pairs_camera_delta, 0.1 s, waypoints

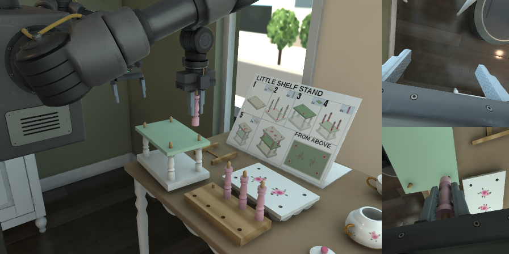R 14 -50 988, -1 92 38, 83 -21 52, 21. L -246 -121 1346, 12 97 23, -80 23 -56, 110. Base. Camera 567, 1 -92 -38

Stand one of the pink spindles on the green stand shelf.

R: position x=-27 y=-25 z=+40 rotation rx=+0.2 ry=-2.8 rz=-1.3 grip=-19 | L: position x=+0 y=+0 z=+0 rotation rx=+0.1 ry=+0.2 rz=+0.2 | base forward=+0 left=+0 turn_left=+0.1
